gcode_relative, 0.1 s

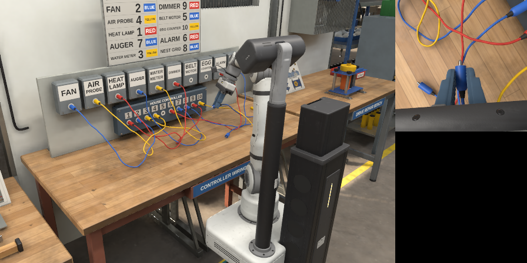R 470 -158 127, 19 40 -90, 90 -43 -1, 14. Base. Camera -616 932 661, 68 -61 -40, -67 -75 1

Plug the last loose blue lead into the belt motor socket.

G91 G1 X5.5 Y0.8 Z5.6 A-0.2 B-0.5 C-3.8 S0.0
